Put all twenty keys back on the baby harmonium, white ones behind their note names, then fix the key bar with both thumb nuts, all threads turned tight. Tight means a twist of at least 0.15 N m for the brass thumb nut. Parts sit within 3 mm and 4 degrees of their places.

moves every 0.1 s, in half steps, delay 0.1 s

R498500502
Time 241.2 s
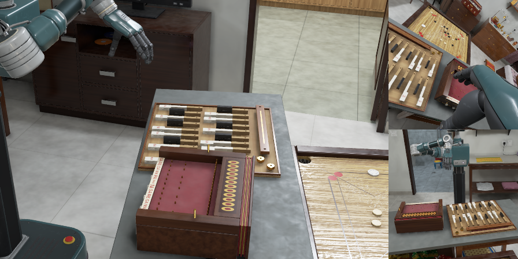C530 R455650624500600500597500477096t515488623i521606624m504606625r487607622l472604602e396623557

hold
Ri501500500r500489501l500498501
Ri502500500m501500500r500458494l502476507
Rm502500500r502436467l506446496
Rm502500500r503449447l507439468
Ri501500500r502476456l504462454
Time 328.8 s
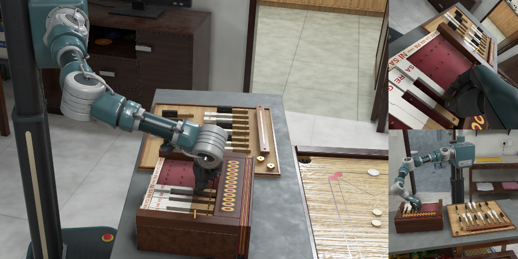C530 R509712547498600498501502600007t515537625i522561626m502558625r490541566l479539560e437643540

R498506502
R498504502
R496502503
hold
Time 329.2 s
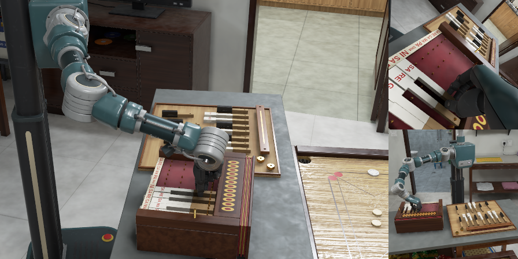C530 R510713547498600498500502600007t515537625i522561626m502558625r490541566l479539560e438643541

hold
hold
Rt499503499i500496499m501496498
Rt501500500i500499500m500499500
R497494505t500499500i500501500m500501500
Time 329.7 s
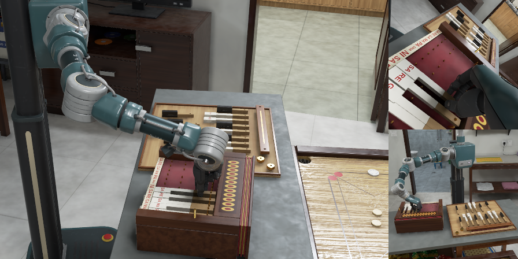C530 R510713547498600498500502600009t515536626i522561626m503558625r490541566l479539560e438643541

R497490507t500499500i500502500m499502500
R499482506i500503500m499503500
R499470508t500498500i499503500m499503500
R496452525t500494499i500504499m501505500
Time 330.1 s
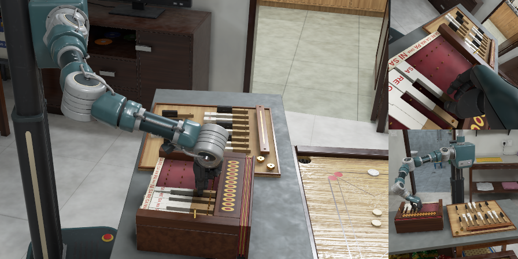C530 R510710548498600498500502600013t515534626i522564626m502561625r490541566l479539560e437642540

R493438546t500495499i501501499m502503500
R492442572i502499500m503501501
R492458595t500500499i502498500m503499500
R490476607
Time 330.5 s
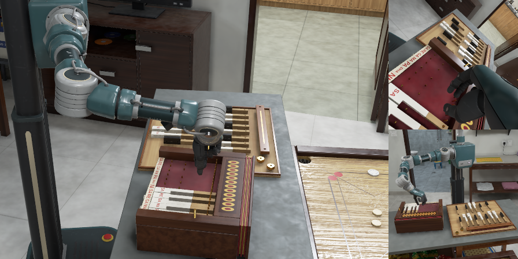C530 R508699562498600498500502600019t515530625i523564626m505564626r490541566l479539560e433639539

R489490613
R489498613502500500500m501500500
R489500613
R489500613502500498500
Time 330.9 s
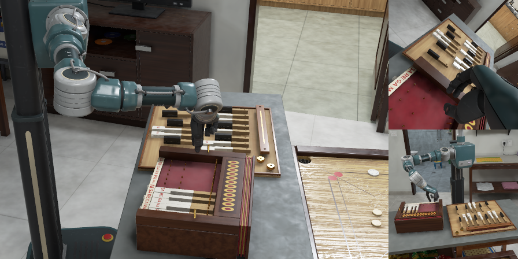C530 R506698586498600498500502600018t515531624i524563625m506563625r490541566l479539560e433639539

R489500615e526508508
R489498613e535510512
R489498613502498500500e541512515
R489504613e546522521
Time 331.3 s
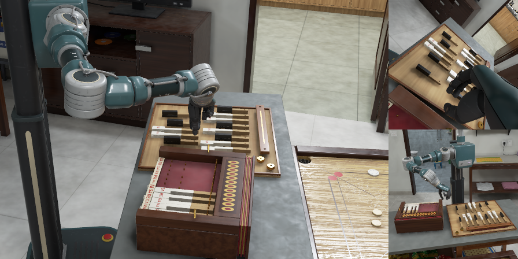C530 R504698610499600498499502600018t515531624i524563625m506563625r490541566l479539560e441642541

R489508613e551528526
R487518614502500498500e554526530
R488526610
R490536607
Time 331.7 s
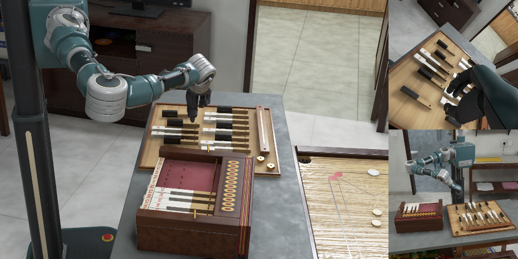C530 R501701634499600499499501600018t515531624i524563625m506563625r490541566l479539560e453648548

R489544605
R489548603
R488550599502498498500
R488550595
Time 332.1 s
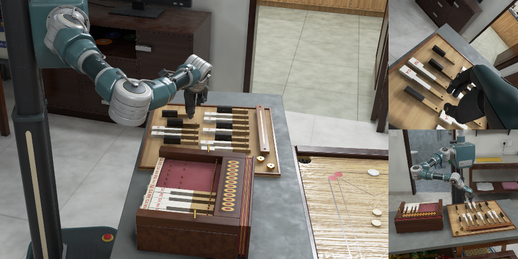C530 R499711655499600499498501600018t515531624i524563625m506563625r490541566l479539560e465657560

R489552589
R491556568e531532550
R493556544
R495548521
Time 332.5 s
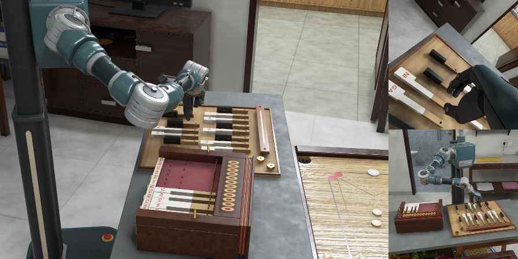C530 R498723670500600499498501600018t515531624i524563625m506563625r490541566l479539560e472664570

R495538507
R498522500
hold
hold
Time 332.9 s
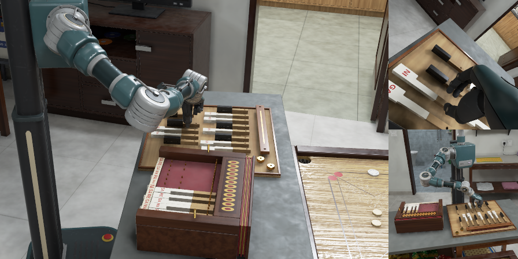C530 R498728671500600500498500600018t515531624i524563625m506563625r490541566l479539560e472667572

hold
R496508499
R495518495502500500500
R495524495
R495522497
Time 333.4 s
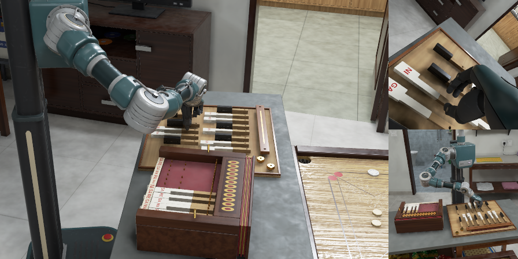C530 R497731670500600501498499600018t515531624i524563625m506563625r490541566l479539560e471668571

R496516499
R498508500
R498502502
hold
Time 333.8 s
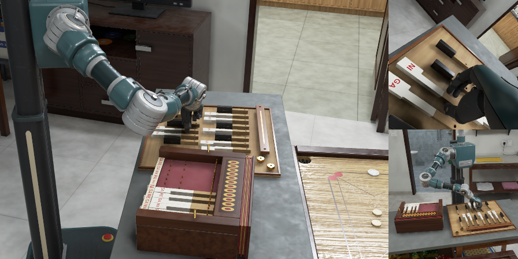C530 R497734670500600501498499600018t515531624i524563625m506563625r490541566l479539560e470669571

hold
Rt500506500i498496500m498496500
Rt500509500m498494499
Rt501509500i498495500m498494499
Rt501511498i499494499m499493498
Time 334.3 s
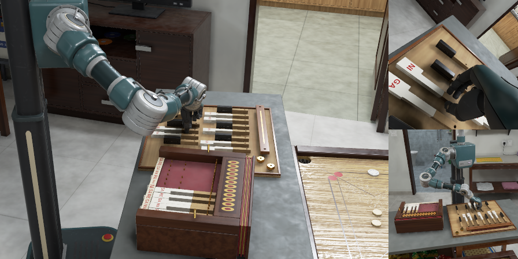C530 R497734670500600501498499600010t515536625i522561626m504559625r490541566l479539560e470669571

Rt501514497i499493498m500493498
Rt501517495i499493498m500492497
Rt501517495m500492496
Rt501518494
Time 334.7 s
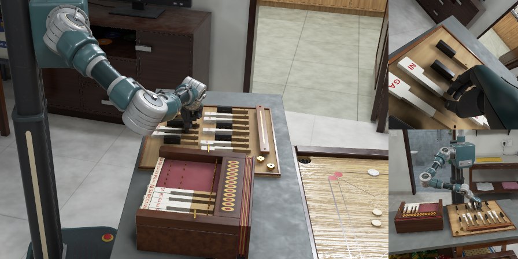C530 R497734670500600501498499600007t515537625i521560626m503559625r490541566l479539560e470669571

Rt500518494
Rt500519494
hold
hold
R498492502
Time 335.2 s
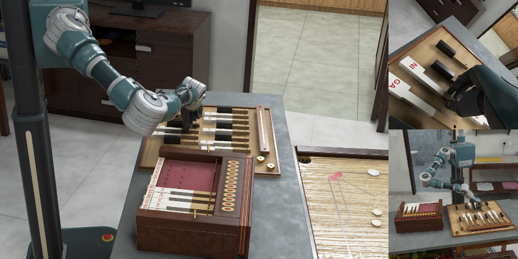C530 R497734670500600501498499600007t515538626i521561626m503559625r490541566l479539560e470669571

R498482502
R498466502
R498458500
R498470500
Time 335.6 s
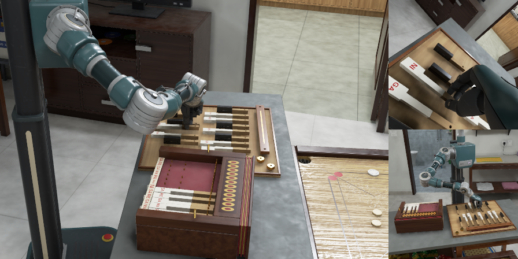C530 R497728670500600501498499600007t515538626i521561626m503559625r490541566l479539560e471667570

hold
hold
hold
hold
R498480502
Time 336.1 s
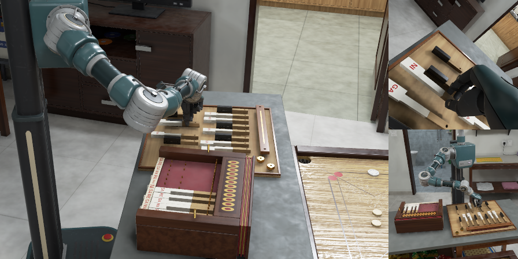C530 R497726670500600501498499600007t515538626i521561626m503559625r490541566l479539560e471666570

R498462500
R500446490
R499440472
R503436447500500502500
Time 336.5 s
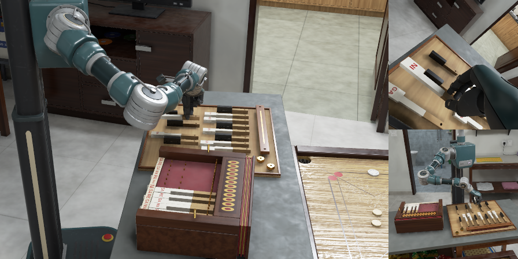C530 R498716667500600501498499600007t515538626i521561626m503559625r490541566l479539560e470662567

R505440424e464454445
R507444410e454452441
R508450405498500502500
R508452405
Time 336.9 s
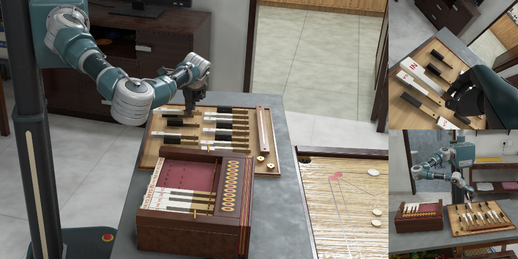C530 R499704648499600501498499600007t515538626i521561626m503559625r490541566l479539560e461652554

R508452403498502502500
R508458401498502502500
R509466399498500502500
R509478395499500504500
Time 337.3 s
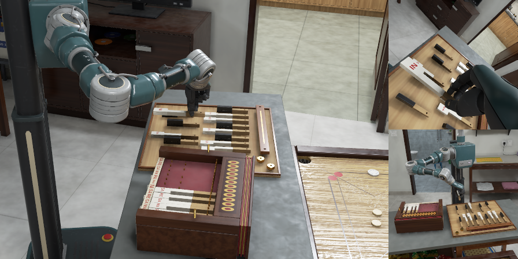C530 R502696627498600501499499600007t515538626i521561626m503559625r490541566l479539560e449646545

R508486393
R508494393498500502500
R508498393496500503500
R508498393
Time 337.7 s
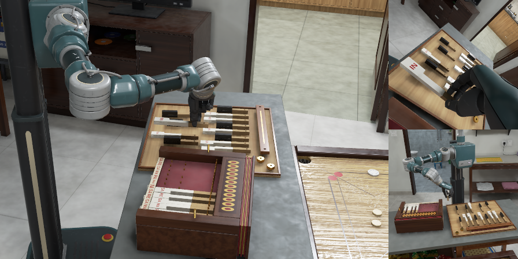C530 R504694604496600500499500600007t515538626i521561626m503559625r490541566l479539560e439641541

R508498393498500502500
R508500393498500502500
R508500393
R509500395498502502500
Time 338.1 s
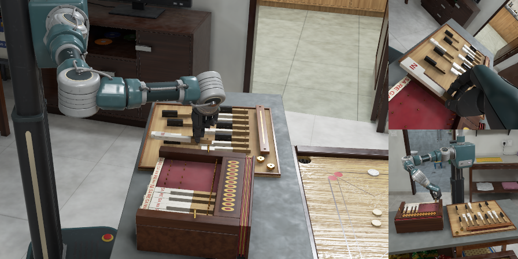C530 R507694580495600499499500600007t515538626i521561626m503559625r490541566l479539560e434639539

R507502395497502505500
R506514402
R505526412e519506505
R505538432e519506507
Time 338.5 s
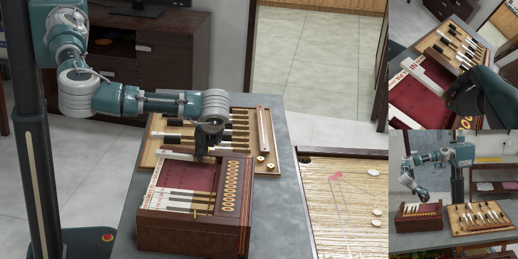C530 R509698559493600499500501600007t515538626i521561626m503559625r490541566l479539560e436640540

R503542455498500500500
R499540472
R499530482
R499516492
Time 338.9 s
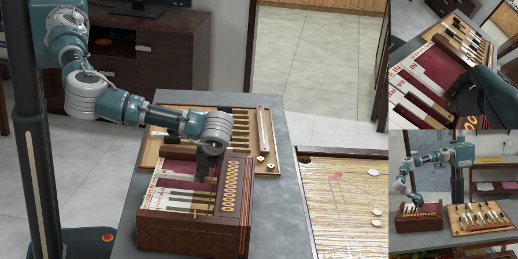C530 R510706551492600498500502600007t515538626i521561626m503559625r490541566l479539560e439642541

hold
hold
hold
R496500503498498500500
R496504503498498502500
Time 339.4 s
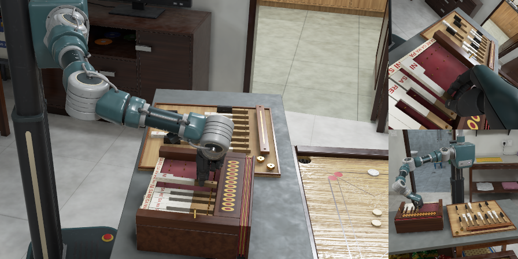C530 R510707550492600498500502600007t515538626i521561626m503559625r490541566l479539560e439642541

R496506503
R498506502
R498504502
R498502502
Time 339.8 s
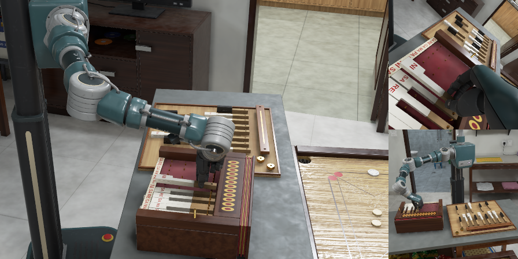C530 R510708550491600497499502600007t515538626i521561626m503559625r490541566l479539560e440643541

R498502502
R498504502
hold
hold
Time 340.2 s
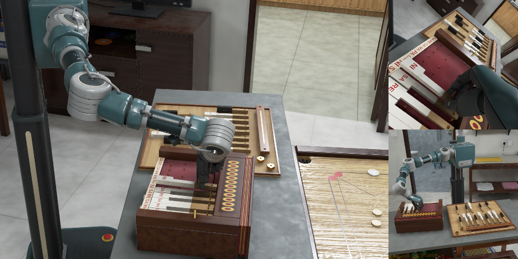C530 R510709550491600497499503600007t515538626i521561626m503559625r490541566l479539560e440643542

hold
R496498503500502498500
R496500503500504498500
R494504503499504496500
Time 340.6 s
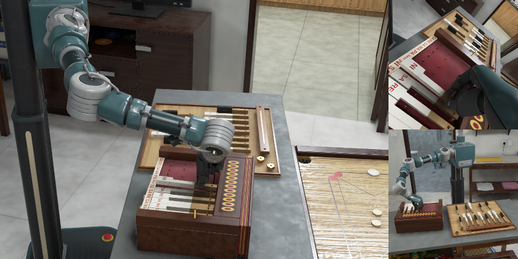C530 R510709550492600497500503600007t515538626i521561626m503559625r490541566l479539560e440643541

R494506503499502492500
R494504503498500488500
R494502501498498488500
R494500501499496492500
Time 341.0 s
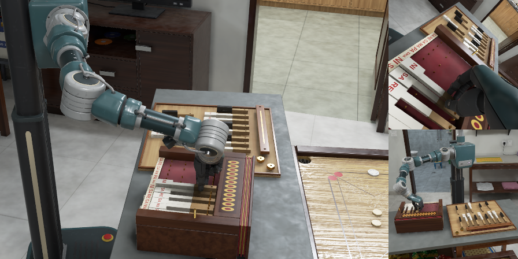C530 R510711551499600496501504600007t515538626i521561626m503559625r490541566l479539560e436642540

R496500501499496496500
R496500503499500496500
R496500503499502494500
hold
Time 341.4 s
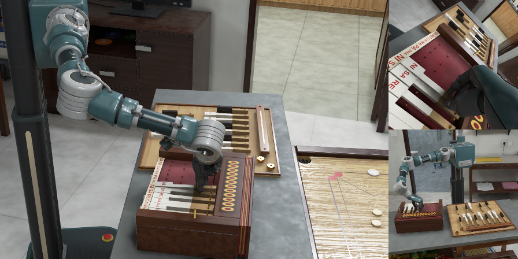C530 R510711550503600496500504600007t515538626i521561626m503559625r490541566l479539560e434641539

hold
hold
Rt499503499i500496499m501496498
Rt499500500i500499500m500499500
R498494502t500499500i500501500m500501500
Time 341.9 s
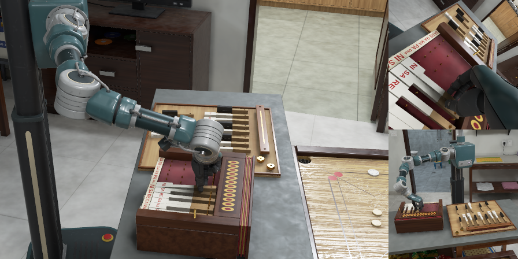C530 R509711551503600496500504600008t515536626i521561626m503559625r490541566l479539560e434641539

R499490504t500500499i500502500m499502500
R499482504t500499500i500503500m499503500
R499470506t500498500i499503500m499503500
R502454526t500493499i501504499m501506500
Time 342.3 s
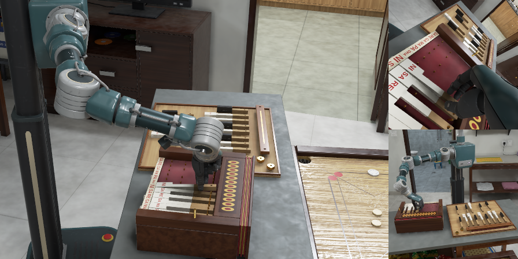C530 R510709551503600496501504600012t515535626i521564626m502561625r490541566l479539560e433640539

R509446551t500495499i502500499m502504500
R518452580m503501500
R521468600i502498500m503498500
R524484609502498502500
